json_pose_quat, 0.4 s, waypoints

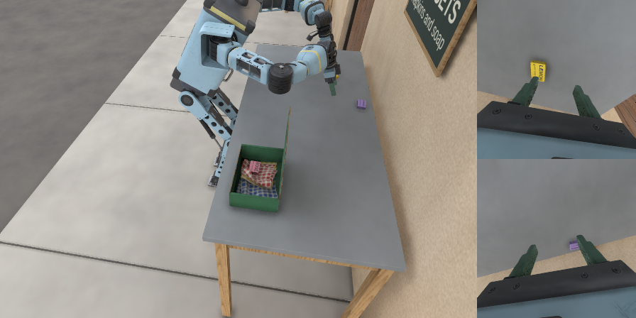R 606 -191 124, 36 0 -93, 10 99 4, 77. L 586 172 107, 26 3 -96, -10 99 0, 68. Base. Camera 355 -1565 973, -11 69 -71, 99 15 0
{"right": {"position": [0.606, -0.191, 0.124], "rotation": [0.185, 0.050, 0.981, 0.009], "gripper": 0.077}, "left": {"position": [0.586, 0.172, 0.107], "rotation": [0.132, -0.051, 0.990, 0.007], "gripper": 0.068}, "base": [0.000, 0.000, 0.000]}

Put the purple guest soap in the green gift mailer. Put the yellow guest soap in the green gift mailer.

{"right": {"position": [0.709, -0.136, 0.079], "rotation": [0.243, 0.077, 0.967, -0.013], "gripper": 0.083}, "left": {"position": [0.615, 0.134, 0.075], "rotation": [0.125, -0.075, 0.989, 0.011], "gripper": 0.064}}
